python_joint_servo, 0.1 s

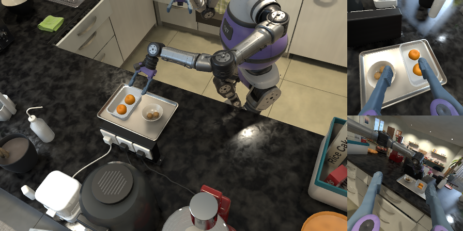R joints 13 19 1 138 -98 70 -30, 394 -107 292, 37 92 -7, 92 -36 12, 100. L joints 87 25 -91 72 -134 73 99, 724 212 161, 65 25 -72, 60 -76 27, 62. Torso joints 254. Camera 735 1185 1232, -10 -57 -81, -95 30 -10
right.servo_j([0.228, 0.333, 0.024, 2.405, -1.715, 1.228, -0.524])
right.gripper.move(0.100)
left.servo_j([1.518, 0.434, -1.590, 1.259, -2.347, 1.276, 1.732])
left.gripper.move(0.062)
torso.move(0.254)

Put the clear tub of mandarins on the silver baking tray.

left.servo_j([1.526, 0.434, -1.597, 1.263, -2.338, 1.279, 1.735])
left.gripper.move(0.098)
